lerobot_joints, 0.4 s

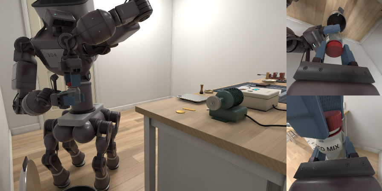R joints 53 5 -43 102 -124 28 -36, 542 250 821, 19 98 0, 98 -19 -1, 52. L joints -32 131 58 131 98 -64 35, 539 237 894, 0 1 -100, 57 82 1, 44. Torso joints 95. Camera 1245 645 1005, -97 -13 -22, -13 99 -1
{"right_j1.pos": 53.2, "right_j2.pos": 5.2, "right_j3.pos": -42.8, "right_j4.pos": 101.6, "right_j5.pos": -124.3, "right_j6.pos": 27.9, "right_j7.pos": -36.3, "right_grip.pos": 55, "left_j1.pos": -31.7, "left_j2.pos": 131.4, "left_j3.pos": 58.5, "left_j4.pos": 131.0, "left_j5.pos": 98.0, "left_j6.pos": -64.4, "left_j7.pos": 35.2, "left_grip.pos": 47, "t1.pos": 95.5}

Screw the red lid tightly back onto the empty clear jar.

{"right_j1.pos": 53.3, "right_j2.pos": 5.1, "right_j3.pos": -42.8, "right_j4.pos": 101.6, "right_j5.pos": -124.2, "right_j6.pos": 27.9, "right_j7.pos": -36.2, "right_grip.pos": 45, "left_j1.pos": -33.0, "left_j2.pos": 131.1, "left_j3.pos": 59.5, "left_j4.pos": 131.0, "left_j5.pos": 97.5, "left_j6.pos": -63.9, "left_j7.pos": -15.6, "left_grip.pos": 37, "t1.pos": 95.5}
